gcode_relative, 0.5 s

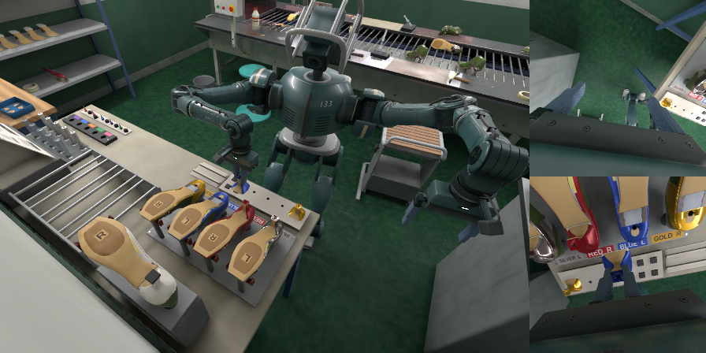R 432 -144 976, 7 -1 -100, -20 -98 0, 18. L 535 393 1127, 0 0 -100, 0 -100 0, 110. Base. Camera 970 127 1620, -65 -22 -72, -35 94 3

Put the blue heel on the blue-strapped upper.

T1 G91 G1 X43.7 Y-55.3 Z16.5 A-0.3 B-2.9 C0.1 S0.0
